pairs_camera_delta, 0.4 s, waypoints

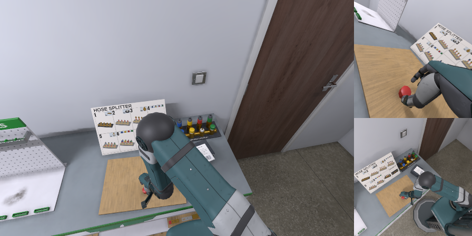R -162 354 870, -16 69 71, -58 -64 49, 27, tips 16 18 124, 15 76 126, 7 44 74. Base. Camera 928, 0 -69 -73

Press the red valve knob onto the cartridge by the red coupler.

position x=+1 y=+18 z=+19 rotation rx=+0.1 ry=-0.1 rz=+0.0 grip=+1 thumb thumb_x=+0 thumb_y=+0 thumb_z=+0 index index_x=+0 index_y=-1 index_z=+0 middle middle_x=+0 middle_y=+0 middle_z=+0 | base forward=+0 left=+0 turn_left=+0.0
